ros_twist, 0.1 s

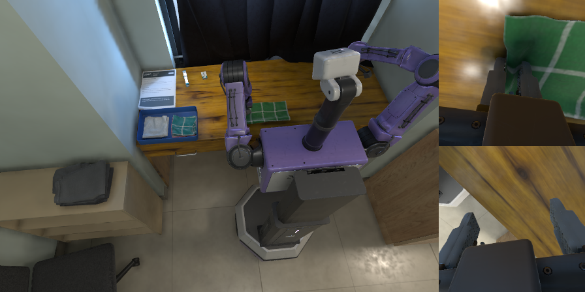R 451 -275 213, 4 8 -100, 86 -50 0, 90. L 475 169 13, 0 -3 -100, 0 -100 3, 18. Base. Camera -342 318 1179, 47 0 -88, -8 -100 -4

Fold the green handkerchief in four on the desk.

right_twist: {linear: {x: 0.000, y: 0.000, z: 0.000}, angular: {x: 0.00, y: 0.00, z: 0.00}}
right_gripper: {position: 0.090}
left_twist: {linear: {x: 0.003, y: -0.005, z: 0.001}, angular: {x: -0.03, y: -0.01, z: 0.00}}
left_gripper: {position: 0.010}
cmd_vel: {linear: {x: 0.000, y: 0.000}, angular: {z: 0.00}}
